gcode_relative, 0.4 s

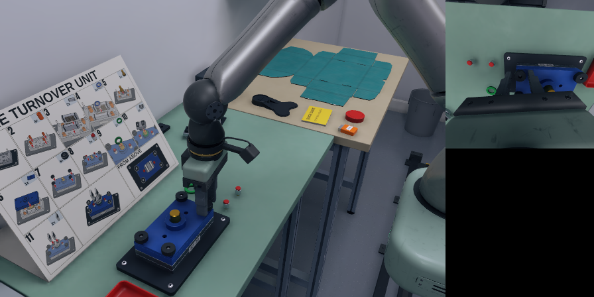R 480 267 929, 0 0 -100, -13 99 0, 35. Base. Camera 157 808 1467, 39 -74 -54, -88 -48 1

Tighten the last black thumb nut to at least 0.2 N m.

G91 G1 X0.3 Y0.1 Z-0.3 A-0.2 B-0.1 C0.1 S0.3
